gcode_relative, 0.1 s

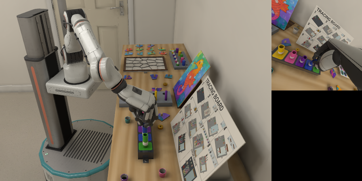R 627 -447 125, 6 2 -100, 99 16 6, 1, tips 21 55 176, 33 79 178, 9 76 178, -14 62 79, -31 59 72. Base. Camera 833 -1225 766, -25 82 -52, 96 28 -2

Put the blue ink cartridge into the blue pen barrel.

G91 G1 X0.1 Y-0.4 Z-0.3 A0.0 B0.0 C0.0 S0.0
M100 (thumb) 0.0 -3.0 1.5
M100 (index) 0.7 2.0 1.0
